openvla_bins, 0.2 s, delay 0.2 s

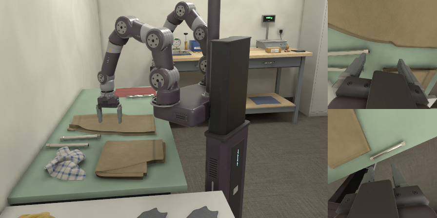R -32 -145 1747, 1 94 33, 17 -33 93, 50. L -269 56 1454, 3 95 31, 99 2 -16, 92. Base. Camera 759, -2 -95 -32

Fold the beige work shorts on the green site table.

128 128 126 128 128 128 135 128 128 126 128 128 128 249 135 121 134
